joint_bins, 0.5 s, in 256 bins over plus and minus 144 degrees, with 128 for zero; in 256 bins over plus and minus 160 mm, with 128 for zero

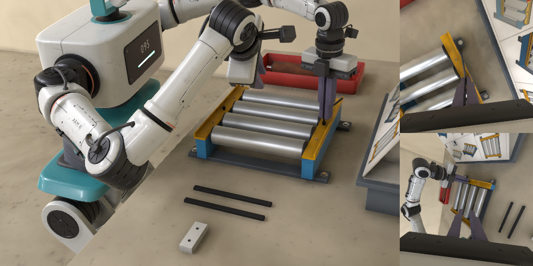R joints 84 43 -47 95 -65 92 -120, 452 -94 301, 0 71 -71, 0 -71 -71, 22. L joints 105 17 -105 62 107 -87 108, 578 124 109, 0 0 -100, 91 -41 0, 4. Torso joints 280. Base. Camera 677 -1054 755, -31 80 -51, 95 32 -8

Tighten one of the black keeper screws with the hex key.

128 128 128 128 128 128 128 43 126 127 131 126 125 126 81 0 128 128 128 128
